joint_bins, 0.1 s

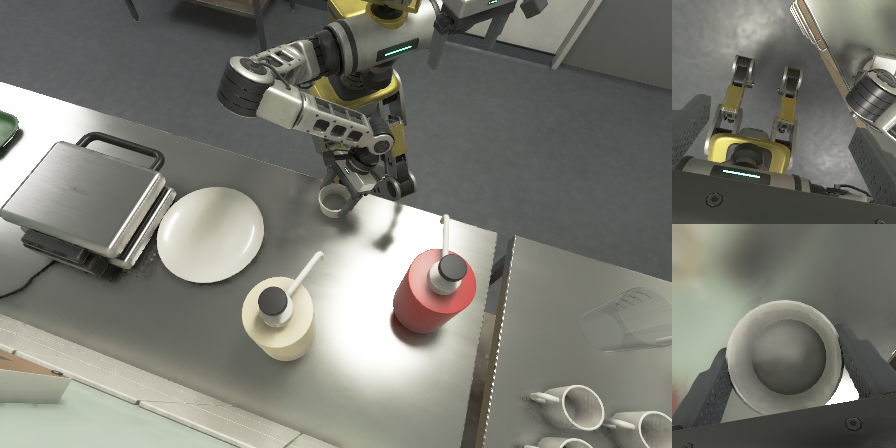R joints -46 139 42 130 -85 88 -21, 339 -282 924, 4 -50 -87, -100 -8 0, 76. L joints 160 -9 -128 49 -11 111 -132, 340 -34 1277, 0 0 -100, 0 -100 0, 110. Torso joints 341. Camera 761 -501 1758, -39 21 -90, 44 90 2

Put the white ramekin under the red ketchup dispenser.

127 131 129 126 123 124 117 159 128 128 128 128 128 128 128 255 128
